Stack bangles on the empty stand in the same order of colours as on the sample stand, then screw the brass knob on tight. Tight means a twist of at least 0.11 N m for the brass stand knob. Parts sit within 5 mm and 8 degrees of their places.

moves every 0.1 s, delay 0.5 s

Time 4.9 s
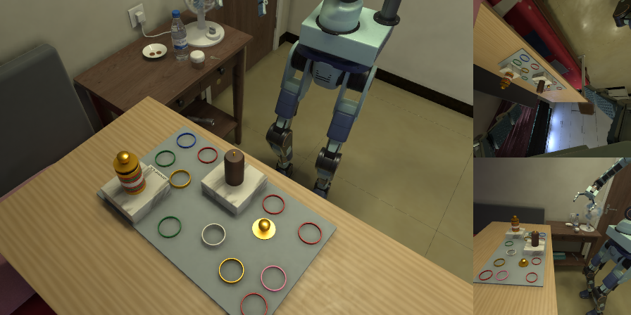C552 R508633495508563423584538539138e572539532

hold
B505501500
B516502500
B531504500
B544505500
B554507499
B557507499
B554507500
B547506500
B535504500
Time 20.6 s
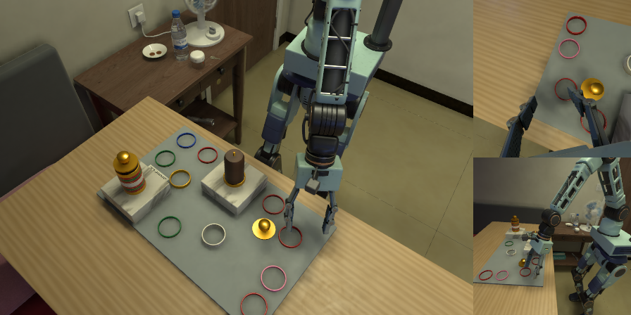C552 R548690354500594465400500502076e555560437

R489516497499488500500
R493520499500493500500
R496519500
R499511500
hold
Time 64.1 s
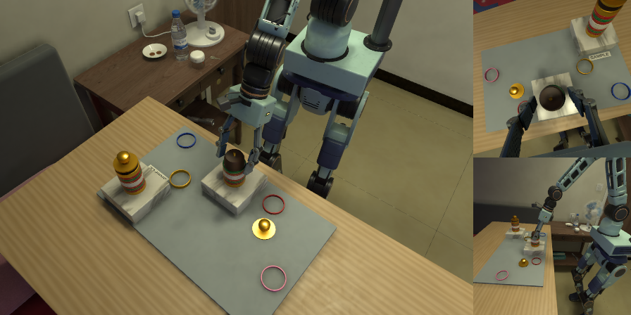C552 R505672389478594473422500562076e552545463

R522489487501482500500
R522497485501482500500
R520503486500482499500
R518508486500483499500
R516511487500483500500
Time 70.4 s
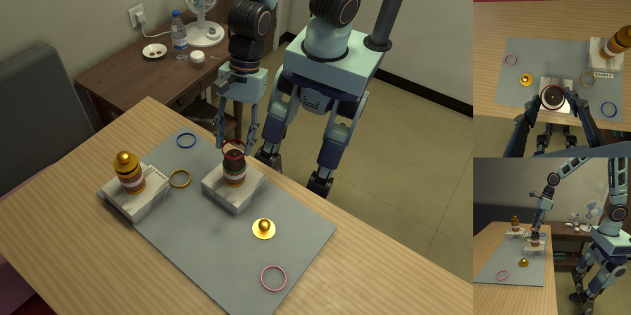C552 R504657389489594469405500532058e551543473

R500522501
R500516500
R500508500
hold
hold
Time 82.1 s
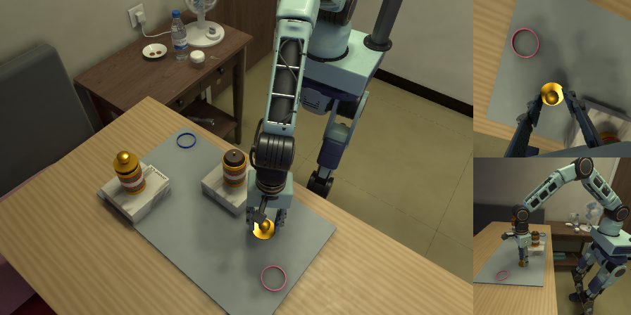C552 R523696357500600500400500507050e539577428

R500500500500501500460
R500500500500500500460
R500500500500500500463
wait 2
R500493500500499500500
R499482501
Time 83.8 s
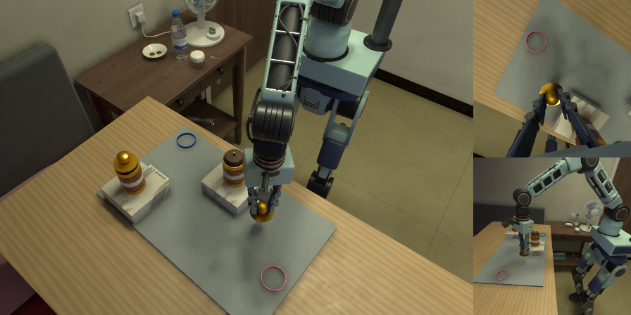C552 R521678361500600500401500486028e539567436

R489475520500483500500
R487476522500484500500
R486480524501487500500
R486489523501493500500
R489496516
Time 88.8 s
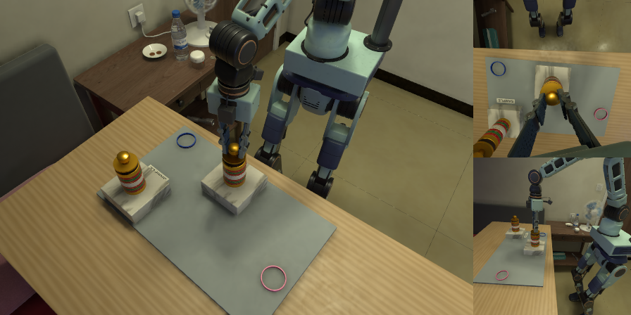C552 R504660388500600500593499463028e558552447

hold
hold
R501500500500496500500
R501500500500477500500
R500501500500457499500
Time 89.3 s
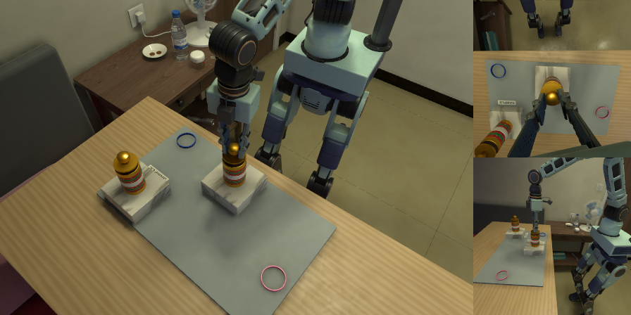C552 R504660389500600500593500462036e558552447

R500501500500447499500
R500500500500445500500
R500499500500445500500
R500500500500445500500e487499508
R500501500500445500500
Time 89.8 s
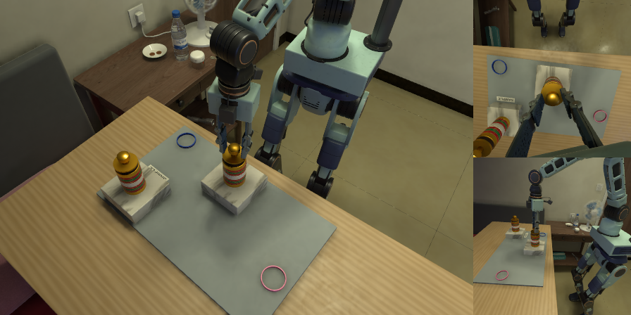C552 R504660388500600500599500485041e556552448

R500500500500445500500
R501500500501445499500
R500500500501446499500
R500500500500445500500
R500500500500445500500
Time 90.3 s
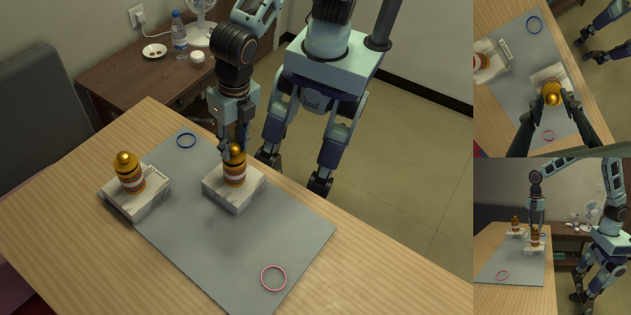C552 R504660388500600500571500571041e551551451

R500500500500445500500
R500500500500445499500
R500500500500444499500
R500500500500445500500
R500501500500445500500
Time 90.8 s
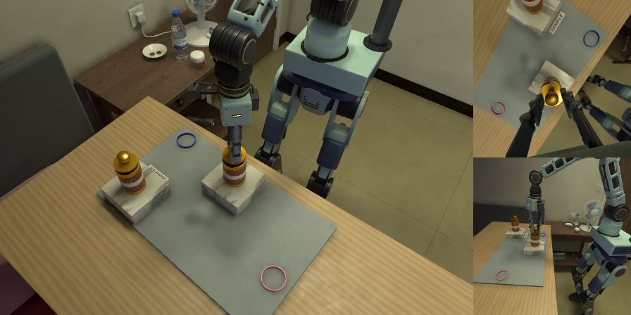C552 R504660389500600500475500597041e546551455

R500501500500446500500
R500500500500445500500
R501500500500445500500
R500500500500446500500
R500500500500445500500e485504507
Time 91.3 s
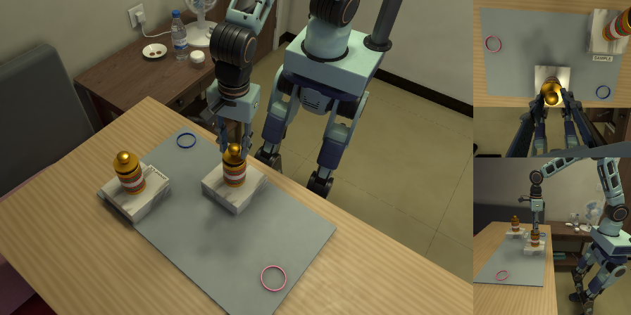C552 R504660389500600500404500527041e541551458

R500500499500444500500
R500500500500449500500
R500500500500468500500
R500500500500488500500
hold
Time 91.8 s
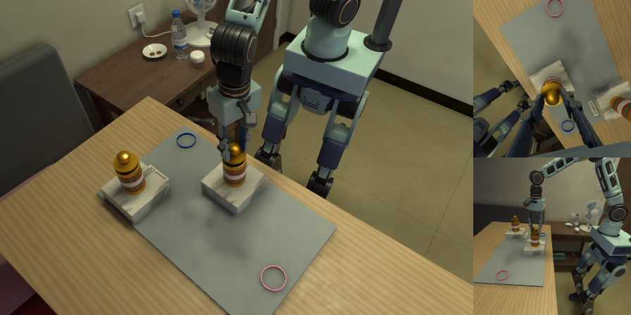C552 R504660389500600500427500432041e536552461

hold
R501500500500501500460
hold
hold
hold
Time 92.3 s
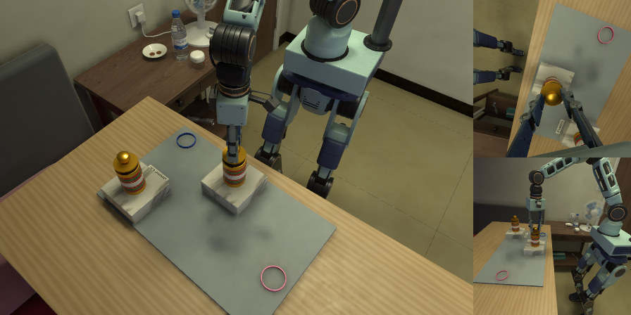C552 R504660389500600500489500401041e531554464

hold
hold
R500501500500504500500
R500501500500523500500
R500501500500544500500
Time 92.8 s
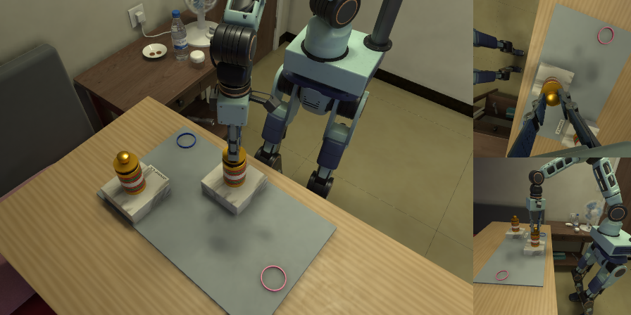C552 R504660388500600500489500401029e531554464

R499501500500552500500
R499500501500554500500
R499500501500555500500
R500500501500556500500
R500500501500556500500
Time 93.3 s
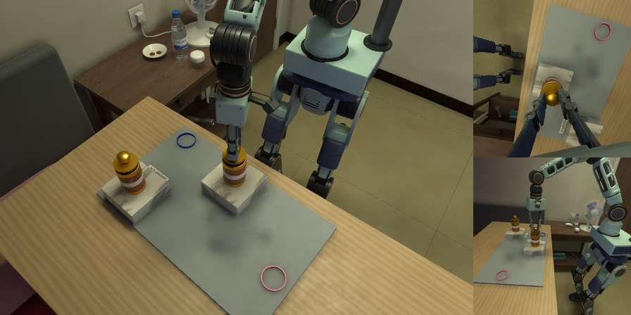C552 R504660388500600500474500403028e532553463

R500500501501554500500
R500500501501555500500
R500500501500554500500
R500500501500555500500
R500500501500555500500
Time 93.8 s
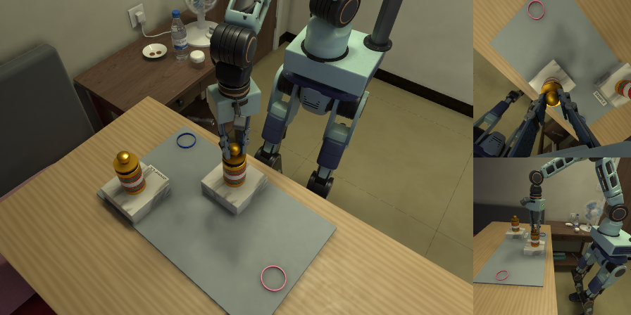C552 R504660388500600500402500481028e539552459

R500500501500555500500
R500500501500555500500
R500500501500555500500e507500496
R500500501500554501500
R500500501500555501500
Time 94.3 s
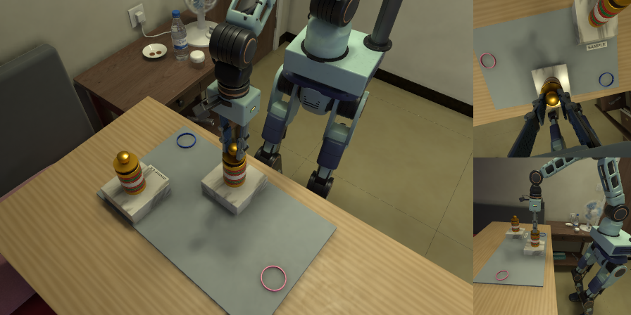C552 R504660388500600500426500567028e544551456

R500500501500555500500
R500500500500555500500
R500500500500555500500
R500500500500555501500
R500500500500554501500
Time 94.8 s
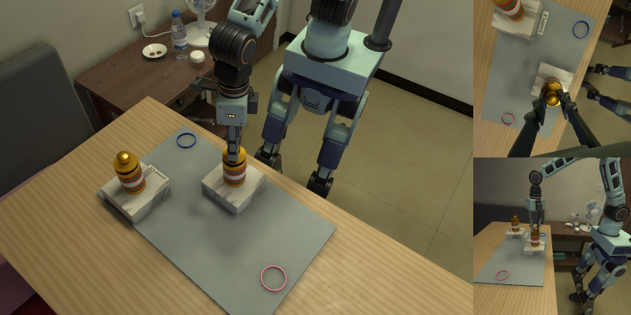C552 R504660388500600500520500598028e548551453

R500500500500555501500
R499500500500551501500
R499499500500532501500
hold
hold
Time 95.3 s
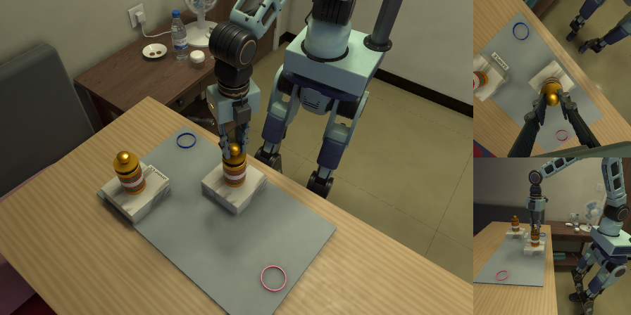C552 R504660388500600500597500523028e555552449

hold
R499499500500500501513
hold
hold
hold
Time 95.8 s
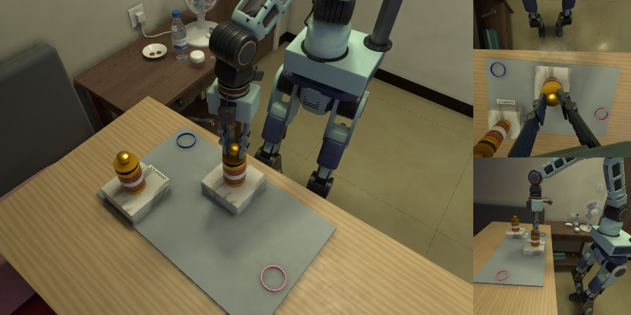C552 R504660388501600500593499464028e557552447

R501501500500487500500
R500501500500465500500
R500500500500450500500
R500500500501446500500
R500500500501446499500
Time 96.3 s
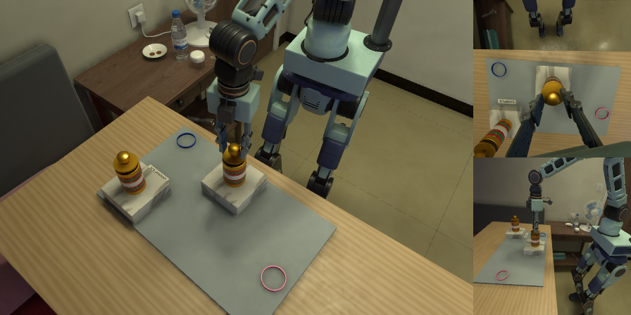C552 R504660388500600500593500464041e558552447

R500500500500445499500
R500500500500445500500e487498509
R500500500500445500500
R500500500500445499500
R500500500500446499500
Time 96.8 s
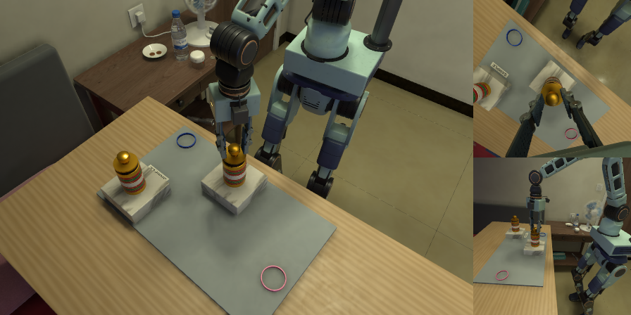C552 R504660388500600500593500537041e555551449

R500500500500446500500
R500500500500445500500
R500500500500445500500
R500501500500447500500
R501501500501446500500
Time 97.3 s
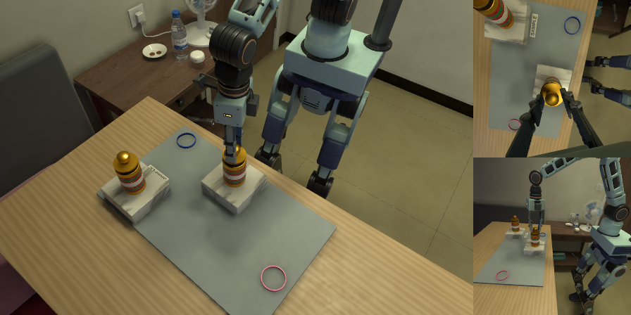C552 R504660388500600500506500600041e547551454

R500500500501445500500
R500500500500445499500
R500500500500446499500
R500500500500446500500
R500500500500446500500
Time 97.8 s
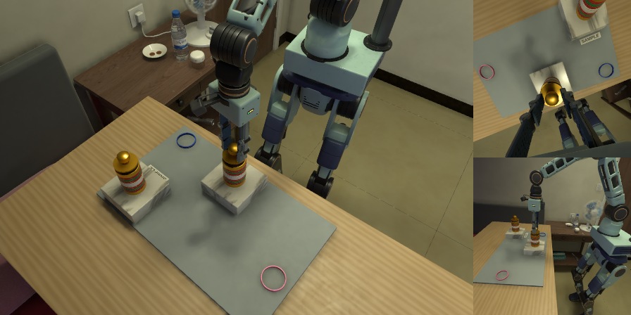C552 R504660388500600500424500565041e543551456

R500500500500445500500
R500500500500446500500
R501501500500446500500
R501501500500446499500
R500500500500458499500
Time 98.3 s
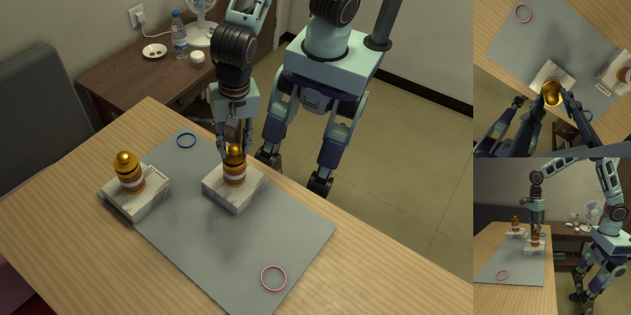C552 R504660388500600500405500468041e538552459

R499499500500480500500
hold
hold
hold
R500501500500500500460
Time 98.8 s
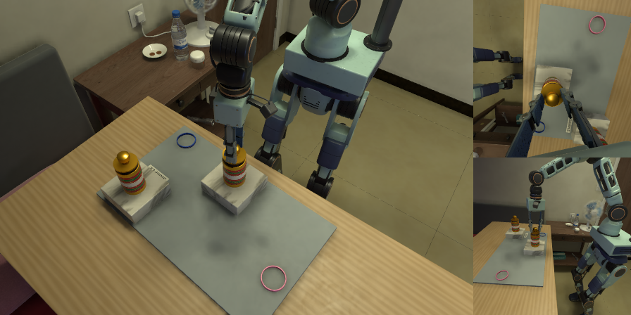C552 R504660389500600500482500402041e531554463

hold
R500500500
hold
hold
hold
R500500500500513500500
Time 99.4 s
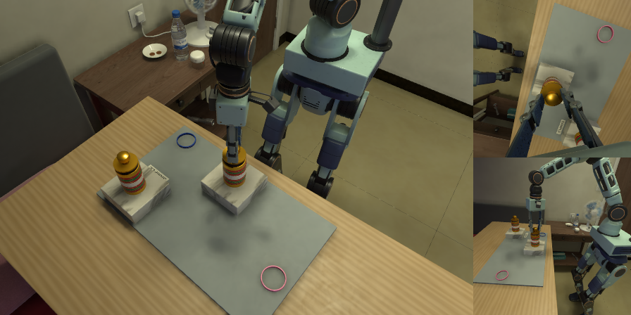C552 R504660388500600500487500401040e531554464

R500500500500535500500
R500500500500549500500e508498496
R500500500500554500500
R500500501500555500500
R500500501500554501500
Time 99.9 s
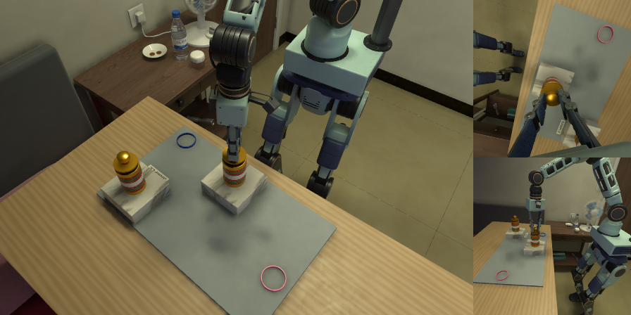C552 R504660388500600500487500401028e531554463

R500500501500554501500
R500500501500555500500
R500499501500554500500
R500499501501555501500
R500499501501555501500
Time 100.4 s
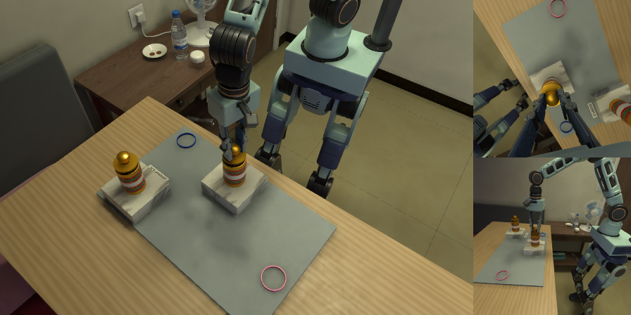C552 R504660388500600500412500453028e537552460

R500499501500554501500
R500499501500555501500
R500499501500554500500
R500499501500555500500
R500499501500555500500
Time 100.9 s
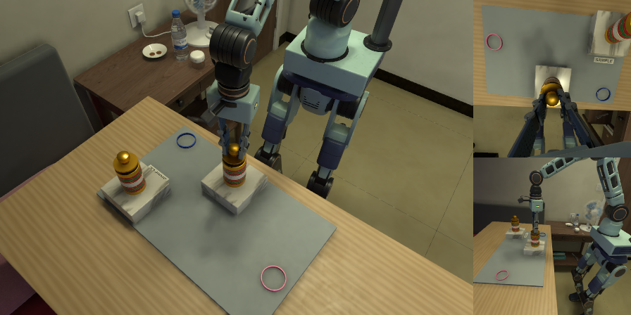C552 R504661388501600500415500552028e543551456

R500499501500555500500
R500499501500555500500
R500499501500555501500
R500499500500555501500e507500495
R500499500500554500500
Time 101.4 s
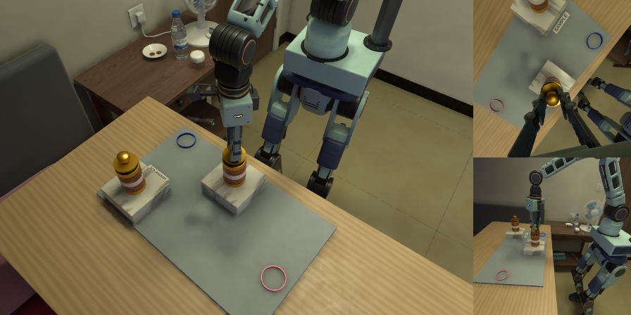C552 R504661388500600500501500600028e548551453

R500499500500554500500
R500499500500556500500
R499499500500554501500
R499499500500541501500
R499499500500521501500
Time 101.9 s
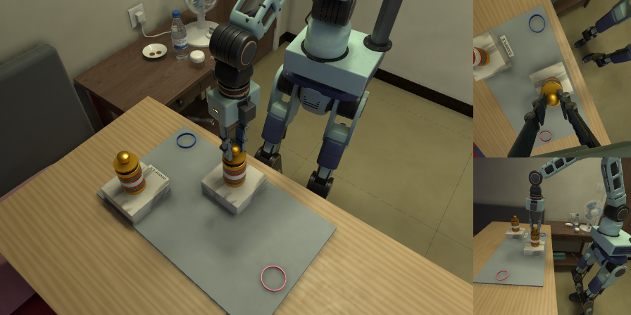C552 R504661388500600500581500559028e552551451

hold
hold
R499499500500499500513
hold
R499499500500500501500
